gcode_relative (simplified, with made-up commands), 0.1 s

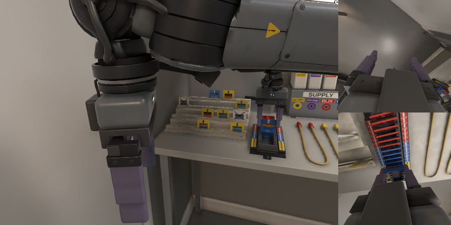R 172 -289 79, 0 0 -100, -93 36 0, 50. L 539 199 221, 0 0 -100, 0 -100 0, 94. Base. Camera 487 438 397, 4 -94 -34, -100 -2 -6

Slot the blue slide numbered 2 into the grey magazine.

T1 G91 G1 X-0.1 Y-0.5 Z-2.8 A0.0 B0.0 C0.0 S47.4
